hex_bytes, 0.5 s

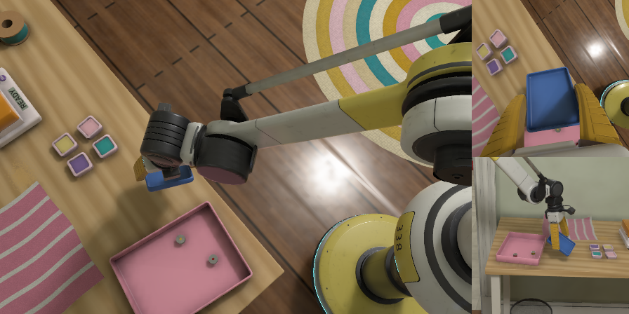R -159 854 294, -17 97 14, 95 13 29, 96. Camera 964, 0 94 35, 100 0 0

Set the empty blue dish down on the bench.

8D18049A57DAC1762D3D0
